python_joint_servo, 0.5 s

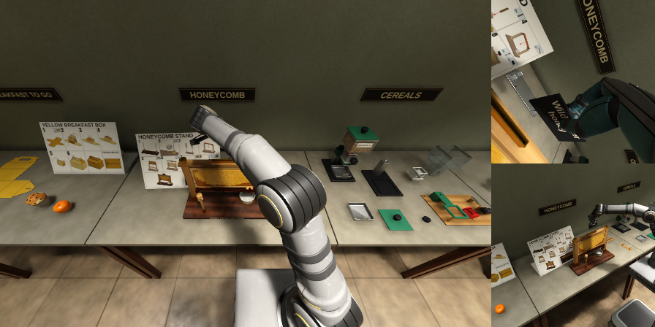R joints -36 27 0 71 -44 61 42, 558 217 364, 9 -37 -93, 100 4 8, 0, tips 13 32 104, 20 43 106, 5 43 105. Torso joints 589. Base. Head 0 45. Camera 21 160 784, 71 0 -71, 0 -100 0
arm.servo_j([-0.622, 0.478, -0.001, 1.240, -0.773, 1.064, 0.737])
arm.gripper.move(0.000)
arm.move_thumb(0.013, 0.032, 0.104)
arm.move_index(0.020, 0.043, 0.106)
arm.move_middle(0.005, 0.043, 0.105)
torso.move(0.589)
base.move(0.000, 0.000, 0.000)
head.move(-0.001, 0.785)

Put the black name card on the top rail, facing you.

arm.servo_j([-0.724, 0.611, 0.013, 1.055, -0.790, 1.298, 0.721])
arm.move_thumb(0.013, 0.039, 0.102)
arm.move_index(0.019, 0.039, 0.104)
arm.move_middle(0.005, 0.039, 0.103)
head.move(-0.002, 0.784)
